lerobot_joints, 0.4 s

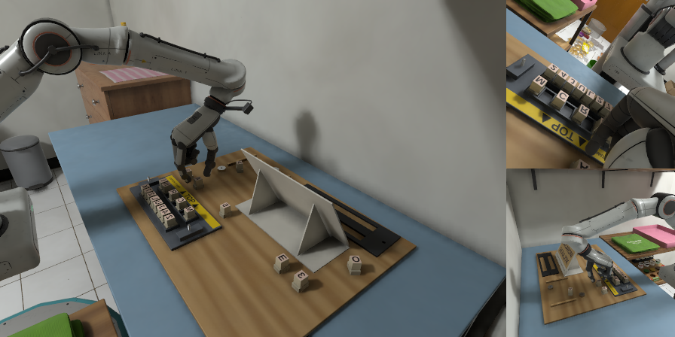R joints 6 47 63 -54 136 125, 607 -90 58, 0 0 -100, -100 2 0, 21, tips 22 37 176, 22 97 178, 9 61 105, -14 58 93, -30 55 85. Torso joints 424. Base. Camera 295 -806 511, 51 71 -49, 81 -58 0
{"j1.pos": 6.0, "j2.pos": 47.2, "j3.pos": 63.3, "j4.pos": -53.7, "j5.pos": 135.5, "j6.pos": 124.7, "grip.pos": 16, "thumb_x.pos": 21.6, "thumb_y.pos": 36.6, "thumb_z.pos": 176.0, "index_x.pos": 21.6, "index_y.pos": 96.9, "index_z.pos": 177.9, "middle_x.pos": 8.9, "middle_y.pos": 61.4, "middle_z.pos": 105.3, "ring_x.pos": -14.2, "ring_y.pos": 57.6, "ring_z.pos": 93.3, "little_x.pos": -30.4, "little_y.pos": 55.3, "little_z.pos": 84.6, "t1.pos": 424.3, "forward.pos": 0.0, "left.pos": 0.0, "turn_left.pos": 0.0}

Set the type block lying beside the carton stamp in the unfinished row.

{"j1.pos": 6.1, "j2.pos": 47.9, "j3.pos": 64.3, "j4.pos": -51.5, "j5.pos": 132.4, "j6.pos": 126.9, "grip.pos": 10, "thumb_x.pos": 21.7, "thumb_y.pos": 42.6, "thumb_z.pos": 176.8, "index_x.pos": 21.7, "index_y.pos": 90.2, "index_z.pos": 178.0, "middle_x.pos": 9.2, "middle_y.pos": 61.7, "middle_z.pos": 105.4, "ring_x.pos": -14.3, "ring_y.pos": 57.6, "ring_z.pos": 93.3, "little_x.pos": -30.0, "little_y.pos": 55.3, "little_z.pos": 84.7, "t1.pos": 424.4, "forward.pos": 0.0, "left.pos": 0.0, "turn_left.pos": 0.0}
